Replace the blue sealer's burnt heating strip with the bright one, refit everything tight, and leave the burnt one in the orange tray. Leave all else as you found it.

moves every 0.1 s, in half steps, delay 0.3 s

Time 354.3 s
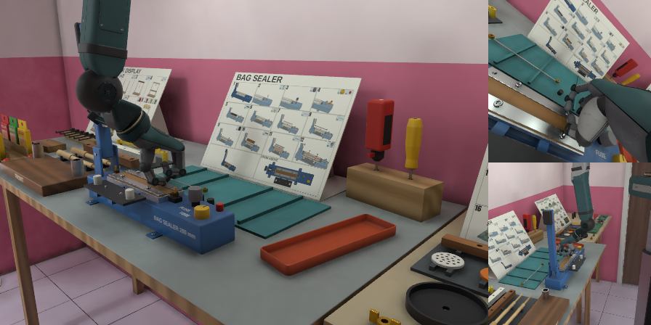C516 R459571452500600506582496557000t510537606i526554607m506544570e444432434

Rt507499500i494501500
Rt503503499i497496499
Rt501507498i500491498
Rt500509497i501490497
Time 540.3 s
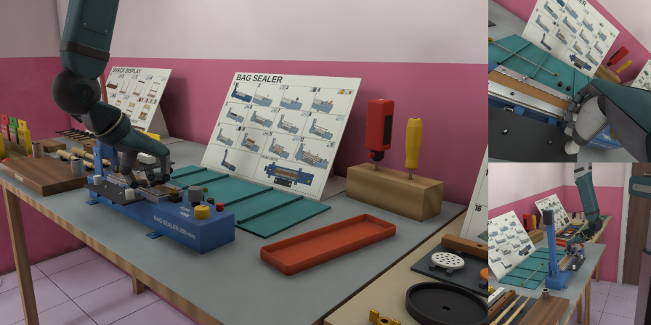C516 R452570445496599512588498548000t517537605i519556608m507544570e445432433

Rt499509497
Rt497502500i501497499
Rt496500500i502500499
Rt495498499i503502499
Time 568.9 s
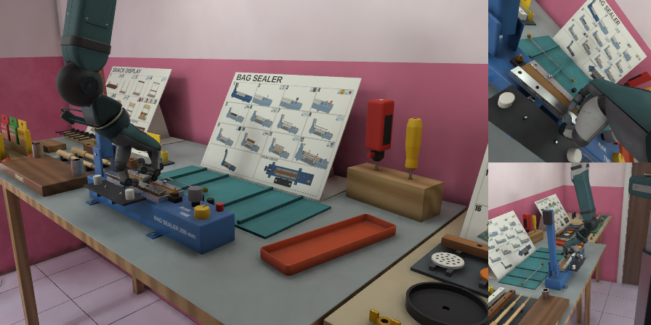C516 R448570450500600495571503571003t517533607i518558608m506544564e440429438

hold
hold
hold
R501502502499498498500t501506496i501496499
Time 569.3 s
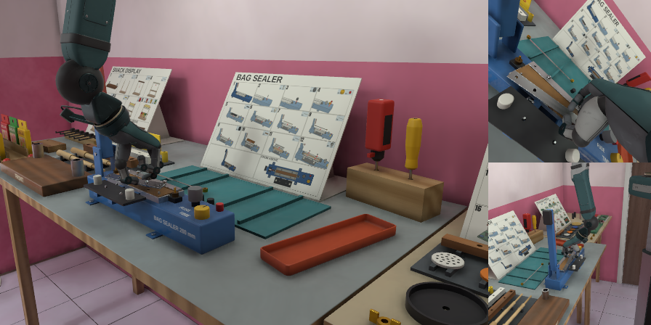C516 R448569450500600495570503571003t517533607i519557607m506545563e440428438

R504504503497496499500t501505496
Ri501497499
Rt500504496i500497499
Ri500498500
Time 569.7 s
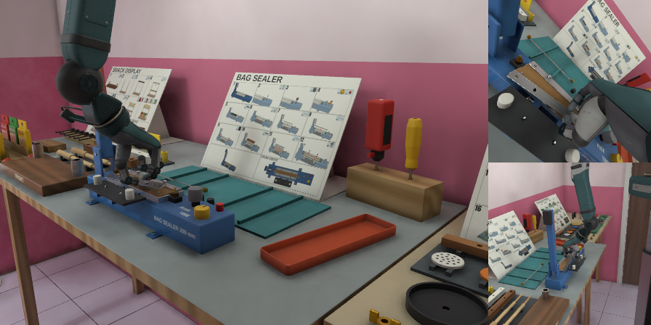C516 R448570450501600495570503572003t518533607i519557607m506545563e440429438

hold
hold
Rt500503497
Rm500500501
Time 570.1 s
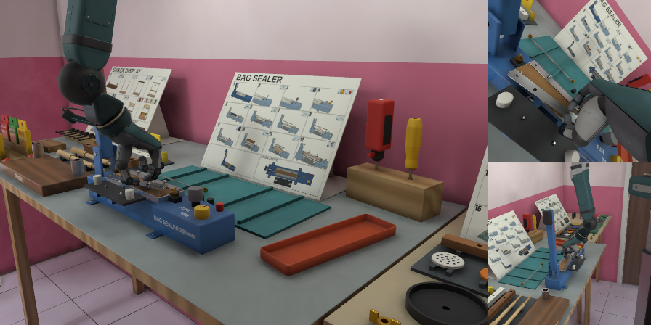C516 R448570450501600494569504572003t518533607i519558608m506545563e440429438

hold
hold
hold
R499500498502502499500
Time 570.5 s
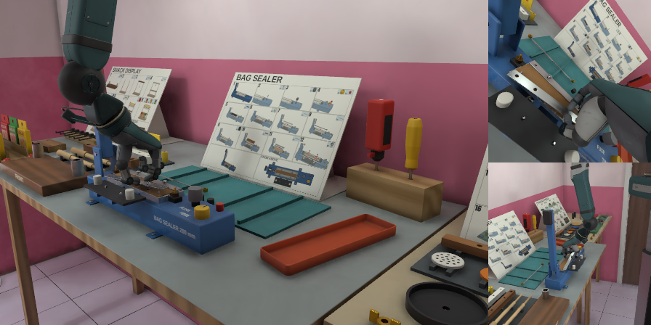C516 R448570450501600494569504572003t517534606i519559609m506545563e440429438

hold
hold
hold
hold
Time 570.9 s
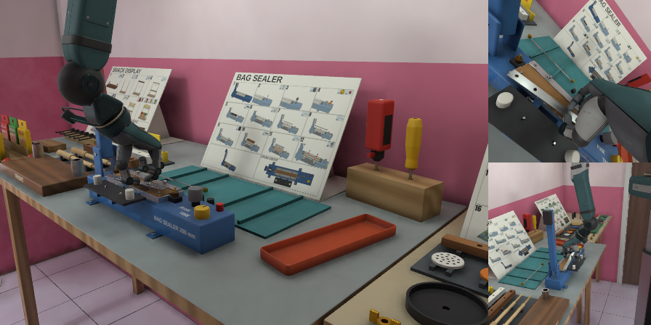C516 R448570450501600495570503572003t517534606i519559609m506545564e440429438

R500500500
R500502500t500502498
hold
R500502500
R500502500i500496498
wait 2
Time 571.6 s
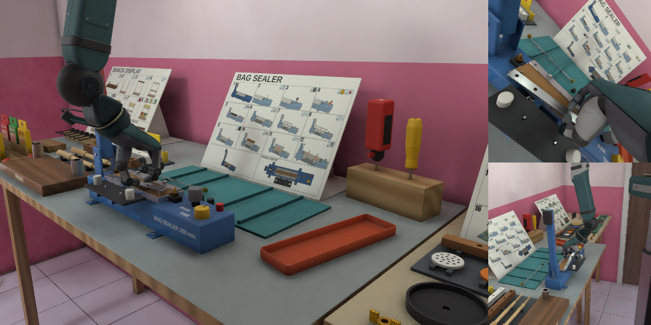C516 R448570450501600495570503572003t517533606i519559609m506545564e440429438

hold
Rt500501499i500498499
Rt500501500i500499500
Rt500498500i500502500
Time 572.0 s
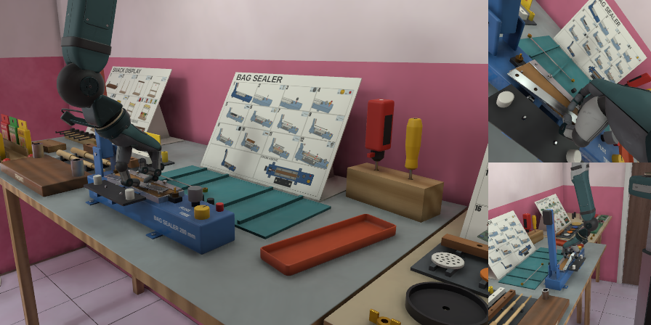C516 R448571450501600495570503572003t517533606i518559609m506545564e440430438

Rt500495501i499504500
Rt500492501i499508499m500499503
Rt500496500m500499506
Ri500504499m500499507
Rm500500506
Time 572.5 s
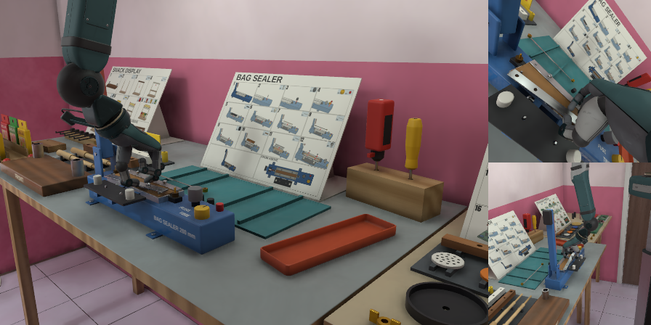C516 R448571450501600495570503572006t517531607i518560609m506545564e440430438

Rm500500505
hold
hold
R488496508500496500500
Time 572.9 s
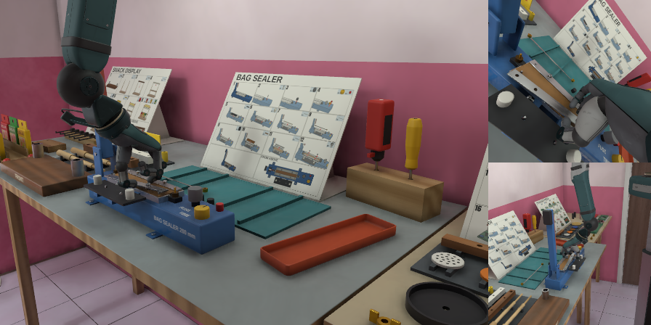C516 R448571450501600495570503572013t517527607i518567608m506544571e440430438

R479492516500494500500i500499500
R474492521500492500500
R474496521500492500500
R483502515500494500500
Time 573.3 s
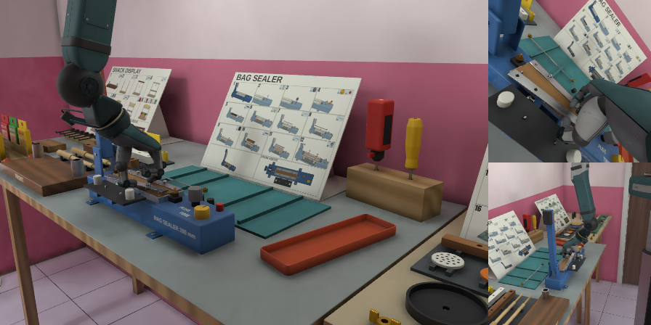C516 R447570451501600495569503573013t517527607i518567608m506544574e439429440

R494506505
R498510501
R500508500
hold
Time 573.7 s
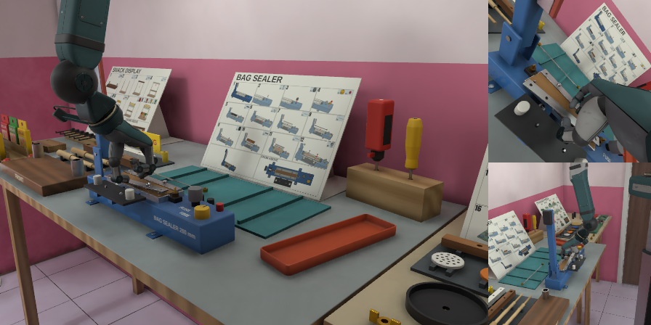C516 R443569454501600495565503576012t517527607i518566607m506544574e436429442

R500502500
hold
hold
hold
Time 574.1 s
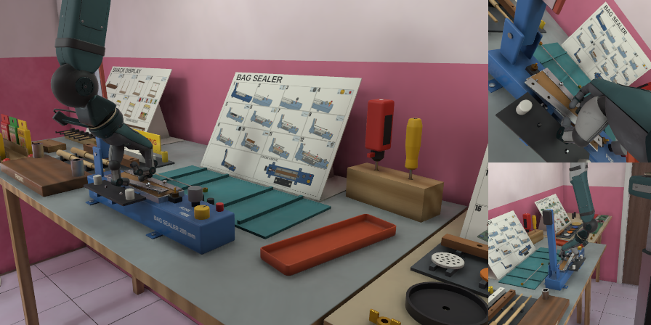C516 R443571454501600495565503576012t517527607i518566607m506544574e436430442

Rt500505500i500495500
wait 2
Ri500495500
Rt500502499i500495500
Rt500498500
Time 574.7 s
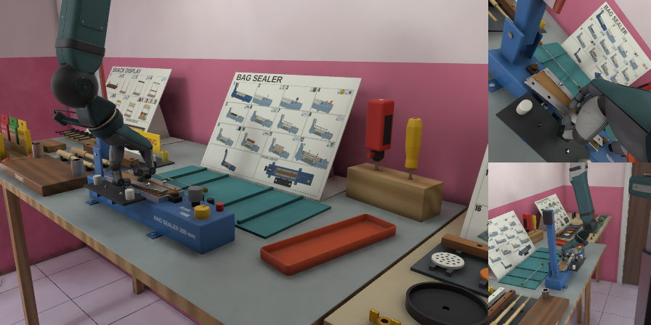C516 R443571454501600495565503576006t517532607i518561608m506544574e436430442

Rt500499499i500499499
Rt501502498i501498498m500500497
hold
Rt501504499i501497499m500500497
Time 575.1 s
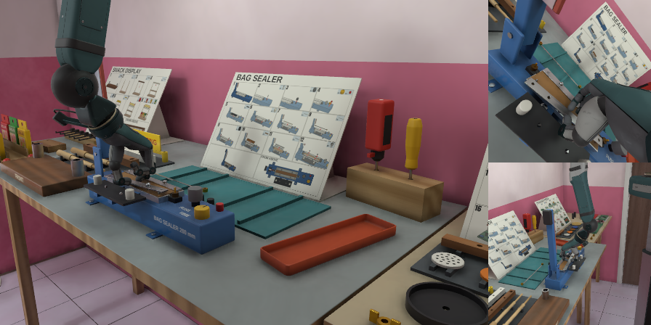C516 R443571454501600495565503576005t517531607i518558608m506544574e436430442

Rm500500497
Rt500502499m500500497
Ri500496498m500500497
hold
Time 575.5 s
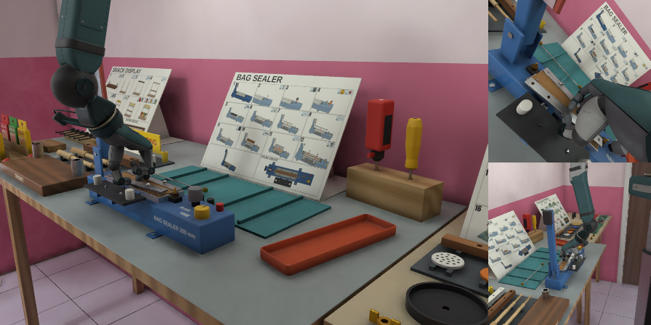C516 R443571454501600495565503576004t518532606i519559608m507544571e436430442

Rm500500497
R500500500
R500498500
R500494500m500501498
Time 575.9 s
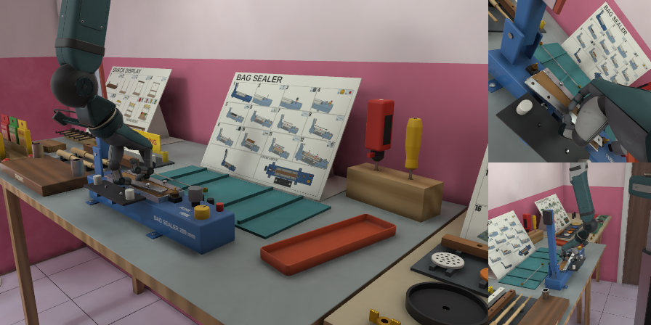C516 R443571454501600495565503576004t518533606i518559608m507544568e436430442

R500490500
R500488500
R500488500
R500490500
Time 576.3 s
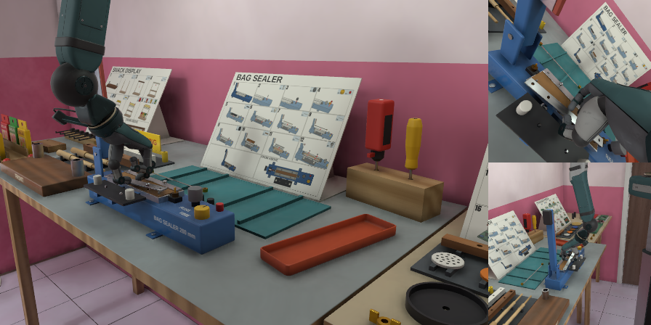C516 R443570454501600495565503576004t518532607i518559608m507544565e436430442

R500494500
hold
hold
R500504500
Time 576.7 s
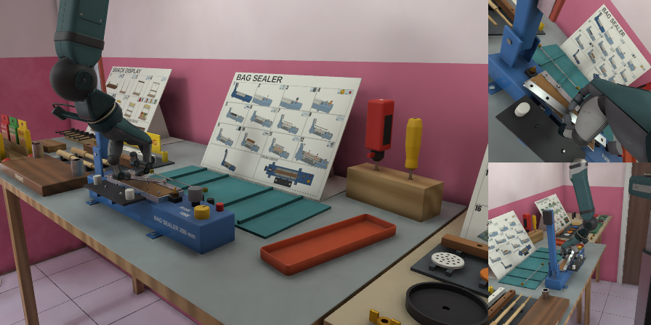C516 R443568454501600495565503576004t518533607i518559608m507545564e436428442

R499506498
R499508498
R499508498
hold
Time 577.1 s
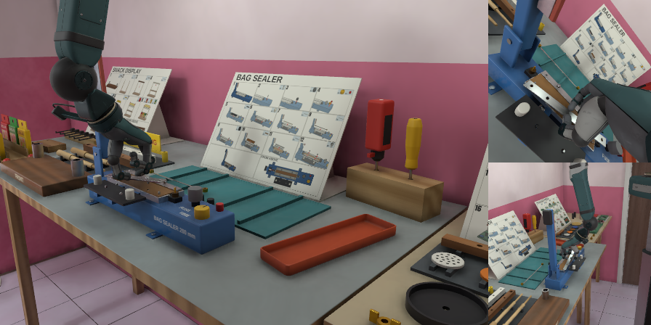C516 R443569454501600495565503576004t518532607i518559608m507545564e436428442

hold
R498496501
R498494501
R500494500
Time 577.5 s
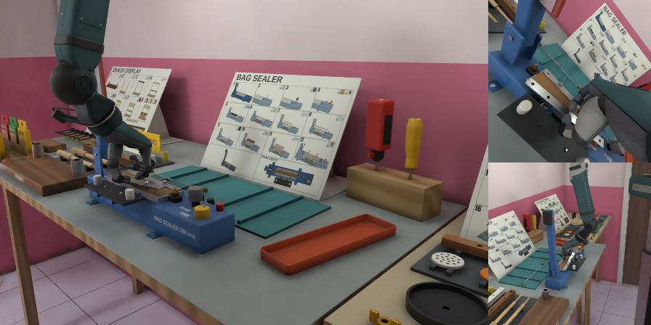C516 R443570454501600495565503576004t518532607i518559608m507545564e436429442

R500494500
hold
R500498500
hold
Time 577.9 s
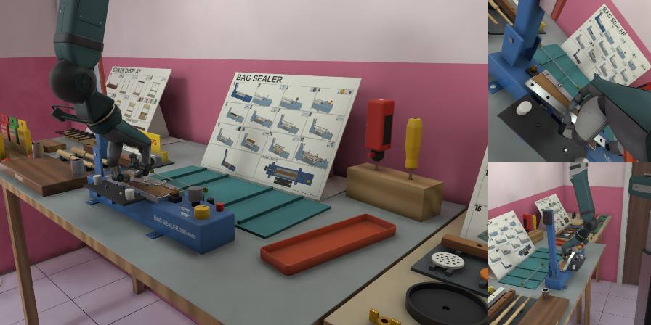C516 R442569454501600495565503576004t518532607i518559608m507545564e436428442

hold
R500502500
R501506502500498500500
R501506502499498498500
R504506503
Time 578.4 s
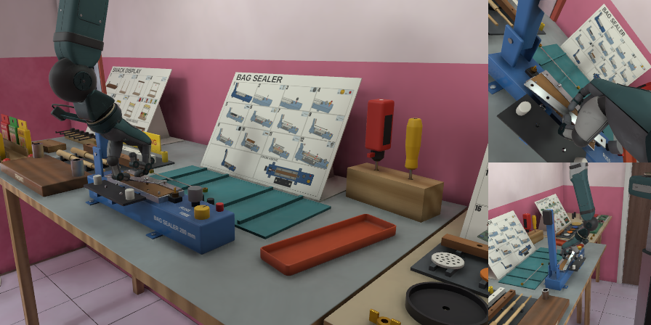C516 R442569454501600495565503576004t518532607i518559608m507545564e436428442

hold
hold
hold
R500504500
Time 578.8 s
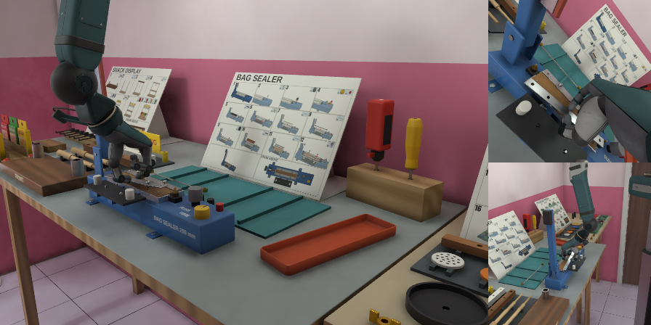C516 R443570454502600495564503577004t518532607i518559608m507545564e436429442

R500506500
hold
R500502500
hold
hold
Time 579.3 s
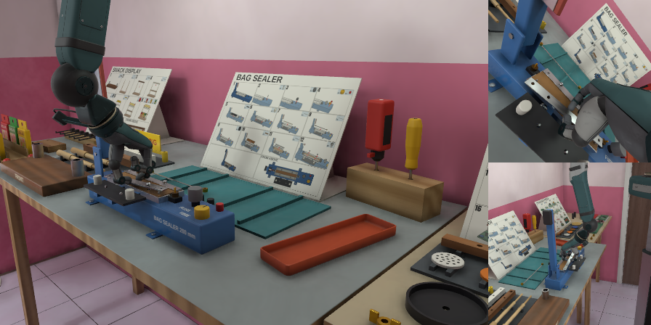C516 R443571454502600495564503577004t518532607i518559608m507545564e436430442

R500502500498500501500t499502499
Rt499501499i500498499
Rt500499500i500501500
Rt500497501i500503500
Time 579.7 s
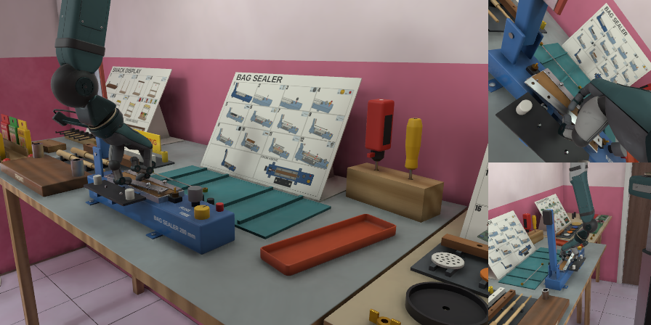C516 R443571454502600495564502577004t518533607i518559608m507545564e436430442

R500500500t500495501i499505500
Rt500494501i499506500m500499504
Rt500498499m500499507
Rm500499507
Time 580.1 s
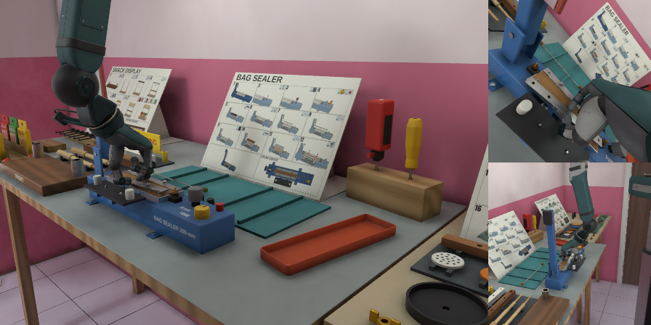C516 R443571454501600495564503577006t518532606i518560608m507545564e436430442

Rm500500506
hold
hold
R496498502m500500501
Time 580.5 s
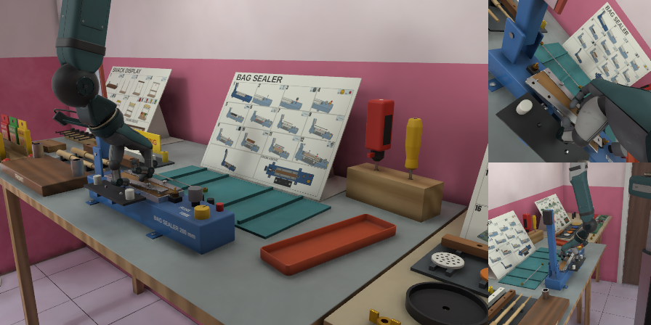C516 R443571454501600495564503577012t518528606i517566608m507543571e436430442

R495496504503502501500
R495498504
R499502503
R500504500
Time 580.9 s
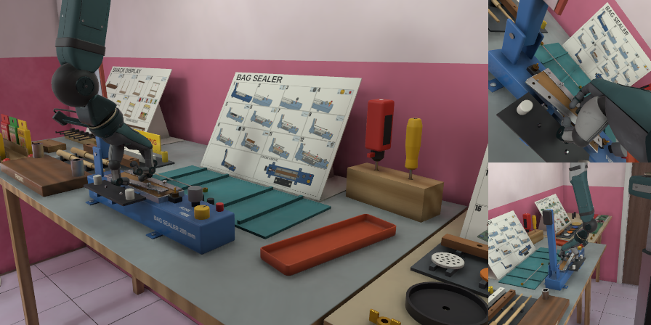C516 R443571454501600495564503577012t518528606i517566608m507544573e436430442

hold
hold
hold
Rt500505500i501495500
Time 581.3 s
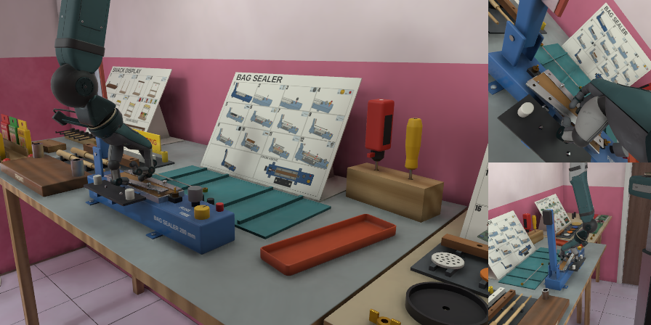C516 R442571455501600496565503576012t518528606i517566608m507543574e435430443

hold
Ri501495500
Ri500495500
Ri500495500
Rt500496500i500495500
Rt500499500i500499499
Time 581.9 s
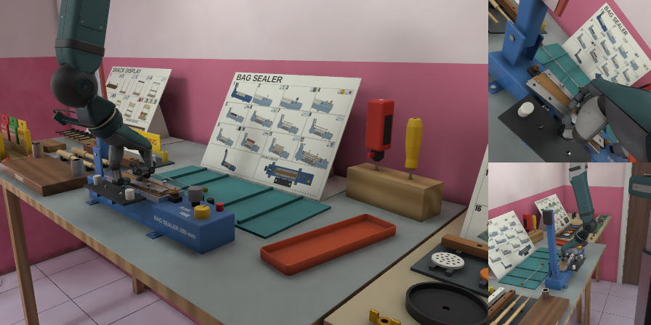C516 R442571455501600496565503576005t518532606i518562608m507543574e435430443

Rt500502499i500498498m500500498
Rm500500497
Rt501504498i501497498m500500497
Ri501496498m500500497
